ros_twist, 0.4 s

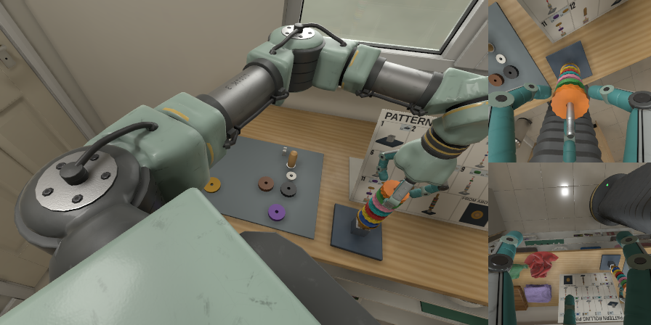R 385 -401 464, 0 0 -100, 0 100 0, 142, tips 0 -82 147, 71 41 147, -71 41 147. L 501 30 240, 0 0 -100, 59 -81 0, 59, tips 0 38 139, 32 -19 139, -32 -19 140. Base. Head 48 52. Camera 76 54 694, 40 45 -79, 74 -67 0

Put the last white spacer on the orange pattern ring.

right_twist: {linear: {x: 0.000, y: 0.000, z: 0.000}, angular: {x: 0.00, y: 0.00, z: 0.00}}
right_gripper: {position: 0.142}
right_thumb: {thumb_x: 0.000, thumb_y: 0.000, thumb_z: 0.000}
right_index: {index_x: 0.000, index_y: 0.000, index_z: 0.000}
right_middle: {middle_x: 0.000, middle_y: 0.000, middle_z: 0.000}
left_twist: {linear: {x: 0.005, y: 0.013, z: 0.134}, angular: {x: 0.00, y: 0.00, z: 0.00}}
left_gripper: {position: 0.050}
left_thumb: {thumb_x: 0.000, thumb_y: -0.011, thumb_z: -0.019}
left_index: {index_x: -0.010, index_y: 0.006, index_z: -0.016}
left_middle: {middle_x: 0.010, middle_y: 0.006, middle_z: -0.015}
cmd_vel: {linear: {x: 0.000, y: 0.000}, angular: {z: 0.000}}
head: {pan: 0.00, tilt: 0.00}
